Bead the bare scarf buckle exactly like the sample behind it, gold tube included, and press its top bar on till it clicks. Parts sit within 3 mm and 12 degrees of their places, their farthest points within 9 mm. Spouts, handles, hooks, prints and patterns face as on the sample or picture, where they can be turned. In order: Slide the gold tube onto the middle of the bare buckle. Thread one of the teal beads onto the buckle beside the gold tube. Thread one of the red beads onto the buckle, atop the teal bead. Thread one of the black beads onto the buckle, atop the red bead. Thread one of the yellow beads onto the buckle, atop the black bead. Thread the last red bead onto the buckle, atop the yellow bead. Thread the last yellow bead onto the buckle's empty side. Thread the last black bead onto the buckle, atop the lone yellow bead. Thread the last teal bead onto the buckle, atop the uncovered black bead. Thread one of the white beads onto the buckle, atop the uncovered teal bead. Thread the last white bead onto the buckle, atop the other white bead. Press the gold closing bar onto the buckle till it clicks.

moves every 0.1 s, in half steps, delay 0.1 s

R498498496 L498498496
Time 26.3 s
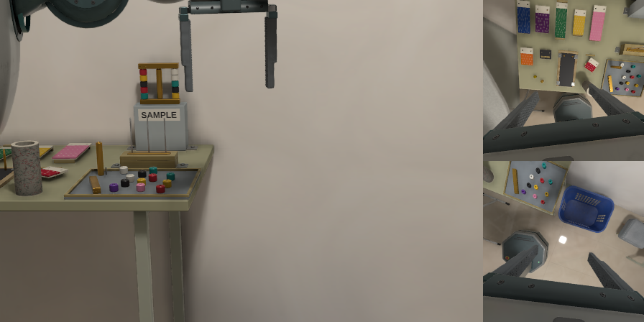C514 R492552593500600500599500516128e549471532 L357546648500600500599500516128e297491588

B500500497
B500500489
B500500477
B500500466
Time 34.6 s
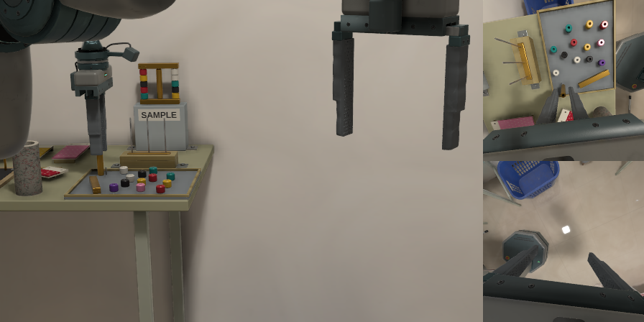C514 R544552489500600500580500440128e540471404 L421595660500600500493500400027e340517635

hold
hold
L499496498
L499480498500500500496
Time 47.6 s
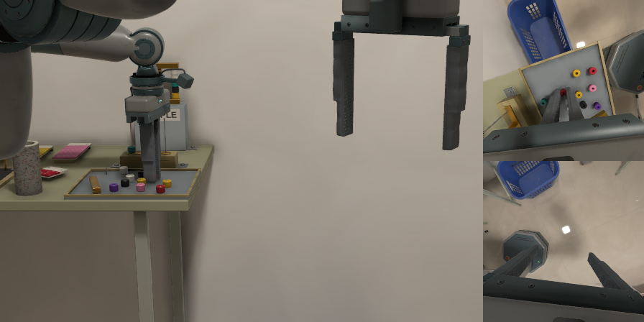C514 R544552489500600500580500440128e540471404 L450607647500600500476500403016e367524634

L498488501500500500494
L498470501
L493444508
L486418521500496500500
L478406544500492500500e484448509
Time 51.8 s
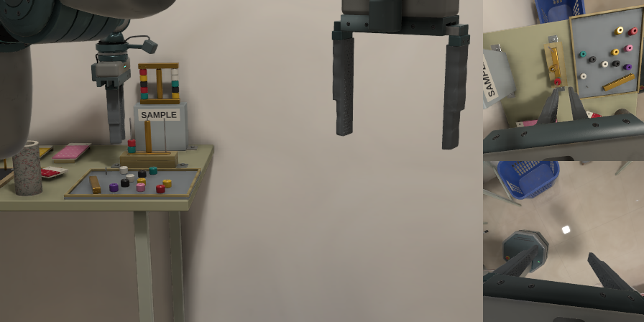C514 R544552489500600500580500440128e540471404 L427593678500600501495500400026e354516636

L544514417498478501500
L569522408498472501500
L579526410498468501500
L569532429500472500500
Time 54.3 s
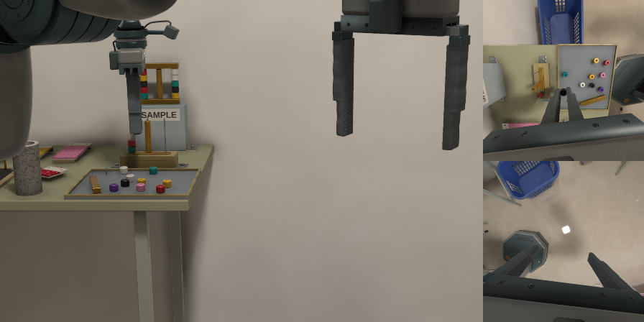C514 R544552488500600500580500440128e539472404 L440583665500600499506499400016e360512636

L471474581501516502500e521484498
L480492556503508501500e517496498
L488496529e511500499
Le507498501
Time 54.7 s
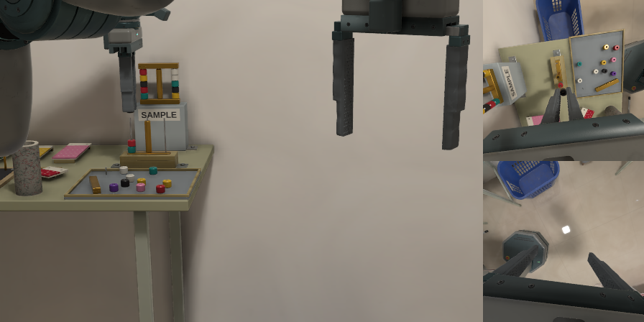C514 R544552489500600500580500440128e540471404 L435576680500600499494499400016e362508636

hold
hold
hold
hold
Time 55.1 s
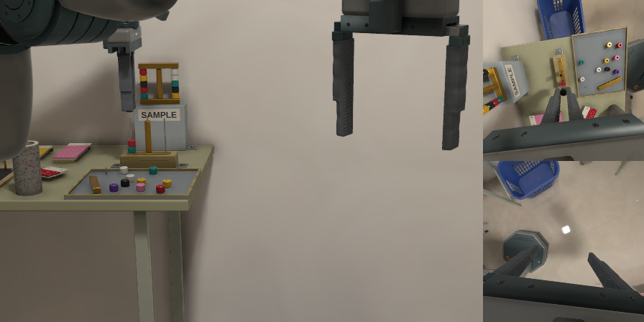C514 R544552489500600500580500440128e539472404 L435576682500600500494500400016e362508636

L499510498
L500520500
L500528500
L497536499
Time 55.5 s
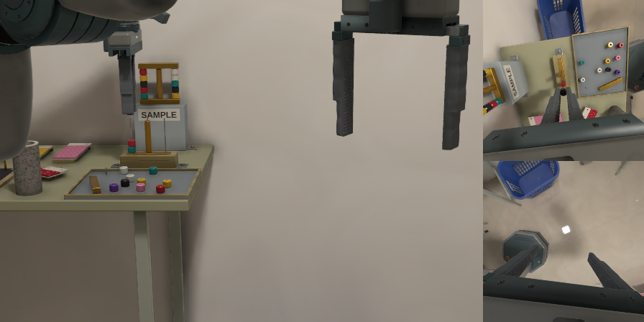C514 R544552489500600500580500440128e539472404 L435579682500600500494500400016e363508636

L497552499
L497564499
L497558499
L497542499
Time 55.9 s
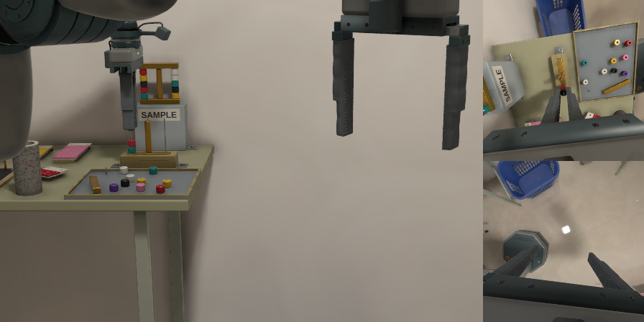C514 R544552489500600500580500440128e539472404 L435588682500600500494500400016e363513636

L497520499
hold
L499500498
hold
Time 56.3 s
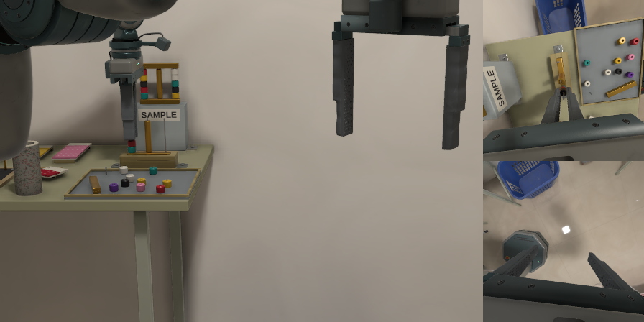C514 R544552488500600500580500440128e539472404 L435592682500600500494500400016e364516636

hold
L497500499500500500510
hold
hold
hold
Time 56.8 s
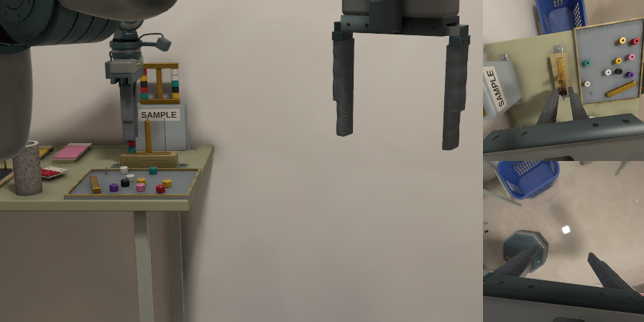C514 R544552489500600500580500440128e539472404 L435593682500600500494500400026e364516636

L487492498
L468484499
L455480492
L453480476
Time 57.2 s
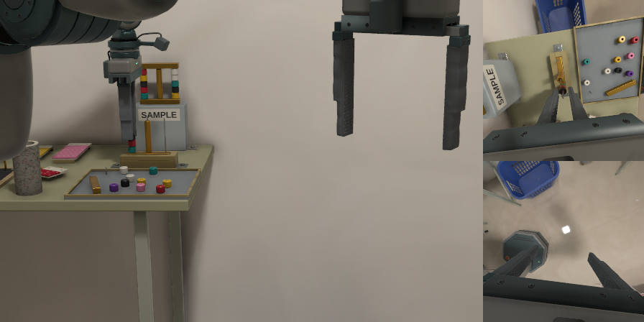C514 R544552489500600500580500440128e539472404 L433592682500600500494500400026e362516636

L466486455
L484494436e459494499
L508506418
L533516401
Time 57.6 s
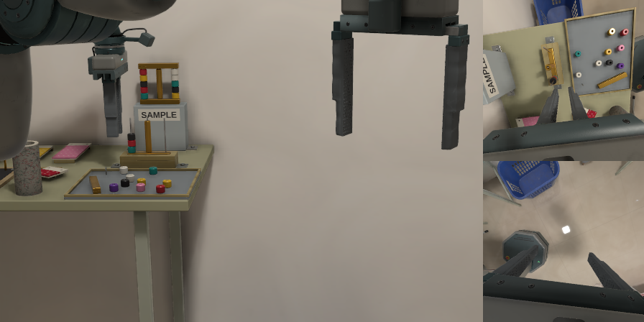C514 R543552489500600500580500440128e539472404 L427589675500600500494500400026e351515636

L549524389
L560528384
L563530384e542518498
L562532387
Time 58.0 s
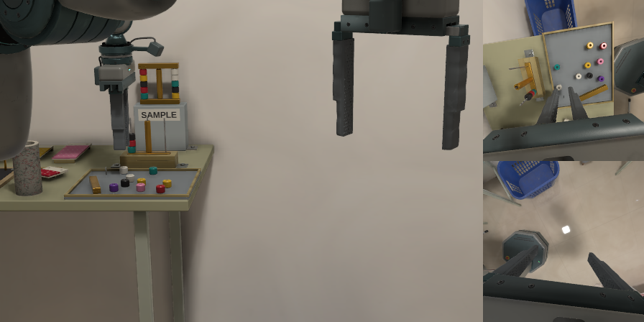C514 R544552489500600500580500440128e539472404 L435593657500600501494501400026e353517636

L550534407
L531542440
L515548469
L503546489
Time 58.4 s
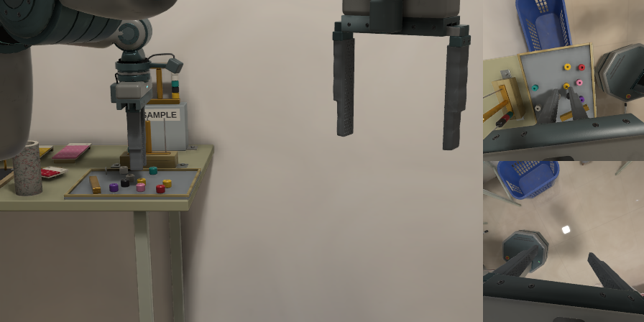C514 R544552488500600500580500440128e540471404 L445600640499600500494500400026e360521635

L498532496
L497516499
hold
hold
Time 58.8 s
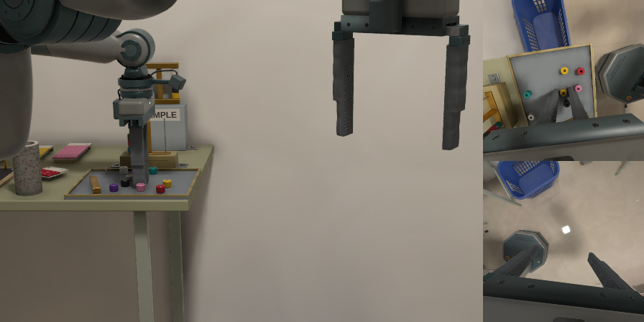C514 R544552489500600500580500440128e540472404 L445606639499600500494500400026e361525634

hold
L497498499500500500486
hold
hold
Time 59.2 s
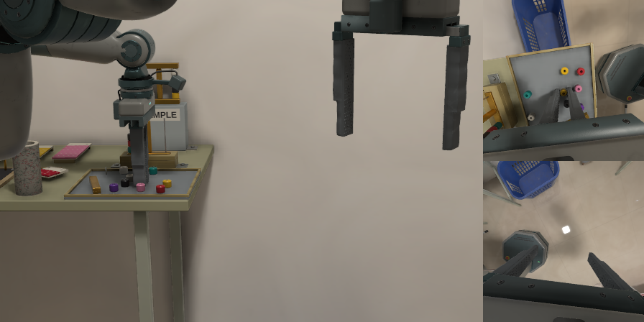C514 R544552489500600500580500440128e539472404 L445606639499600500494500400017e361525634

hold
L497496499
L498478501499500498494
L497454504
L493424524
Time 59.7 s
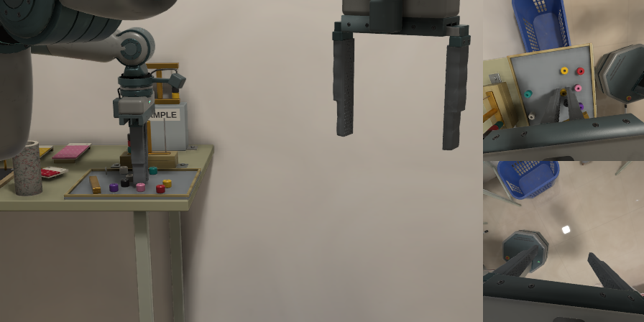C514 R544552489500600500580500440128e540472404 L445605639500600500494500400016e361524634

L486408546
L480408577e490446507
L475420597
L471430611
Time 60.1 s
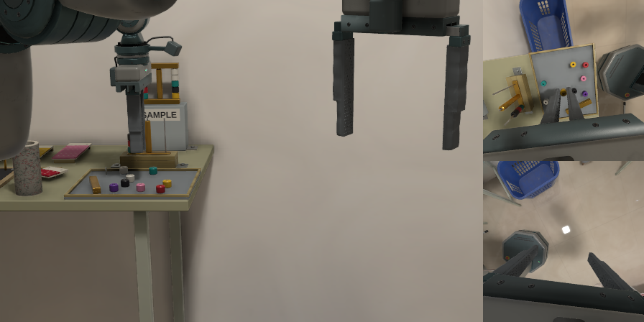C514 R544552488500600500580500440128e540472404 L443589648500600499494499400016e359517636

L470436614
L470446616503500501500
L471456615
L474476598
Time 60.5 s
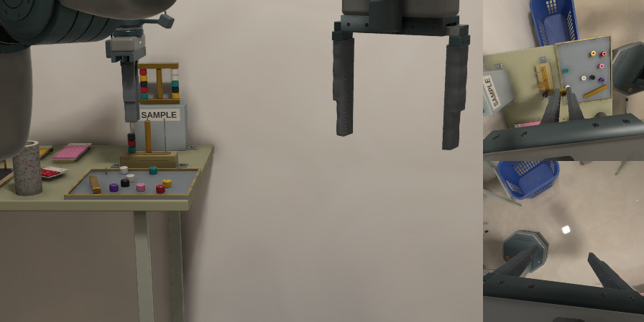C514 R544552489500600500580500440128e540472404 L438579669500600499494499400016e359510636

L480490577
L487498543
hold
hold
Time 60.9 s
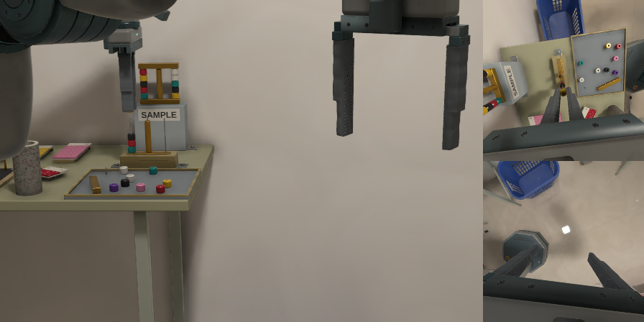C514 R544552489500600500580500440128e539472404 L435577681500600499494499400016e363509636

L497500499
L497500499
hold
hold
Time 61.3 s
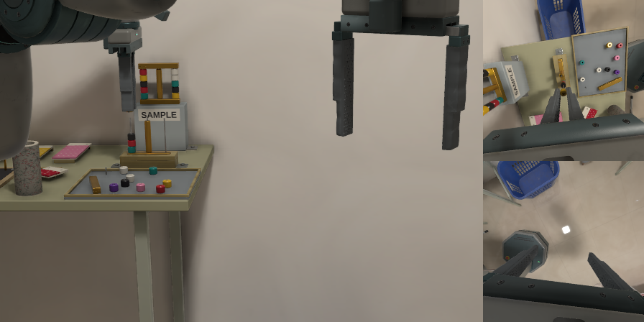C514 R544552489500600500580500440128e539472404 L435577682500600500494500400016e363509636

L499510498
L499522498
L499540498
L500550500e507522496
L497552499e511520499
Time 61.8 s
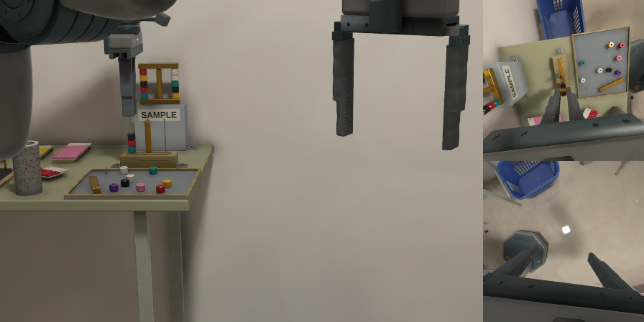C514 R544552489500600500580500440128e539472404 L435580682500600500494500400016e363511636

L497544499
L497526499
hold
hold
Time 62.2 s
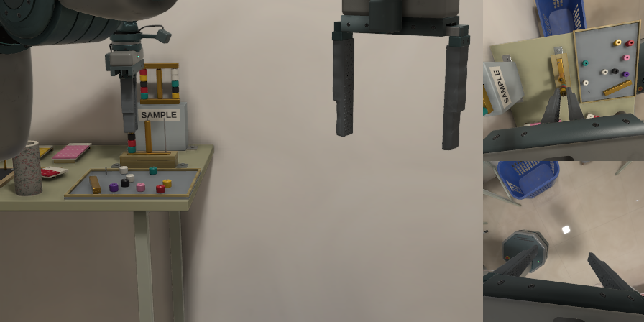C514 R544552489500600500580500440128e539472404 L435589682500600500494500400016e364514636

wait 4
L497502499
hold
hold
L497502499500500500510
L497502499500500500509
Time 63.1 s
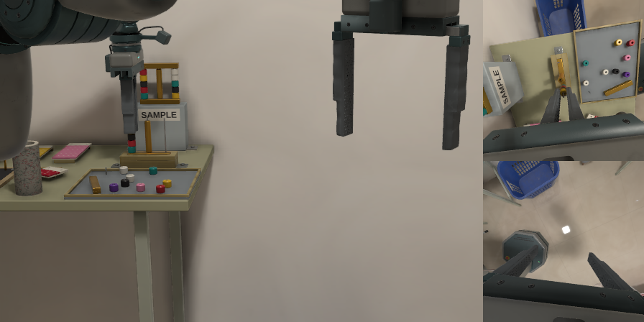C514 R544552488500600500580500440128e539472404 L435589682500600500494500400022e364514636

hold
hold
L487492498
L470484500
